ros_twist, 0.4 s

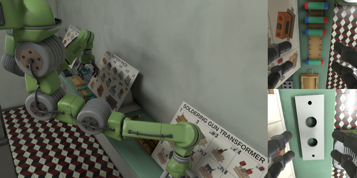R 433 -510 67, 0 1 -100, -100 3 1, 62, tips 19 -39 147, 18 39 147, -18 39 147, -18 -39 147. L 442 368 155, 0 0 -100, -100 1 0, 66, tips 18 41 146, 18 -41 146, -18 -41 146, -18 41 147. Base. Camera -44 -915 787, 49 74 -47, 85 -52 6

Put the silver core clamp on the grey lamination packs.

right_twist: {linear: {x: -0.002, y: -0.008, z: -0.056}, angular: {x: 0.01, y: 0.01, z: 0.05}}
right_gripper: {position: 0.062}
right_thumb: {thumb_x: 0.000, thumb_y: 0.000, thumb_z: 0.000}
right_index: {index_x: 0.000, index_y: 0.000, index_z: 0.000}
right_middle: {middle_x: 0.000, middle_y: 0.000, middle_z: 0.000}
right_ring: {ring_x: 0.000, ring_y: 0.000, ring_z: 0.000}
left_twist: {linear: {x: 0.000, y: -0.001, z: 0.000}, angular: {x: 0.00, y: 0.00, z: 0.00}}
left_gripper: {position: 0.066}
left_thumb: {thumb_x: 0.000, thumb_y: 0.000, thumb_z: 0.000}
left_index: {index_x: 0.000, index_y: 0.000, index_z: 0.000}
left_middle: {middle_x: 0.000, middle_y: 0.000, middle_z: 0.000}
left_ring: {ring_x: 0.000, ring_y: 0.000, ring_z: 0.000}
cmd_vel: {linear: {x: 0.000, y: 0.000}, angular: {z: 0.000}}
